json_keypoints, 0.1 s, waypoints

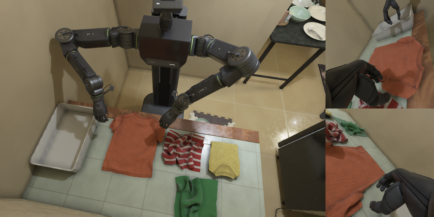R 450 -265 1005, 0 5 -100, 97 25 1, 32, tips 12 17 104, 18 62 105, 3 62 105, -10 62 102, -24 63 92. L 427 64 994, -3 -4 -100, -70 71 -1, 32, tips 13 -16 104, 17 -61 105, 4 -62 105, -10 -62 102, -23 -64 92. Base. Camera 826 83 1909, -46 -5 -89, -14 99 2
{"right": {"points": [449.5, -270.9, 1124.5, 424.3, -271.8, 1004.3, 474.8, -258.5, 1004.9], "thumb": [12.4, 17.0, 104.3], "index": [17.6, 61.8, 105.0], "middle": [3.4, 61.8, 105.0], "ring": [-10.4, 61.7, 101.9], "little": [-23.6, 63.3, 92.1]}, "left": {"points": [431.1, 68.5, 1114.2, 408.9, 82.4, 994.2, 445.8, 45.2, 994.5], "thumb": [12.9, -16.5, 104.1], "index": [17.3, -61.5, 105.1], "middle": [3.8, -61.5, 105.1], "ring": [-10.2, -61.9, 102.3], "little": [-22.8, -63.8, 91.9]}, "base": [0.0, 0.0, 0.000]}

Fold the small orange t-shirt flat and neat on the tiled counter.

{"right": {"points": [456.8, -272.2, 1120.8, 431.3, -272.3, 1000.6, 481.9, -259.5, 1001.2], "thumb": [12.4, 16.3, 104.1], "index": [17.2, 62.3, 105.4], "ring": [-10.5, 61.6, 101.8]}, "left": {"points": [438.7, 67.5, 1111.0, 415.5, 81.8, 991.1, 453.2, 43.8, 991.2], "thumb": [12.8, -16.6, 104.1], "index": [17.2, -61.6, 105.1], "middle": [4.2, -62.8, 105.3], "little": [-22.8, -63.9, 91.9]}, "base": [38.4, -7.3, -0.002]}
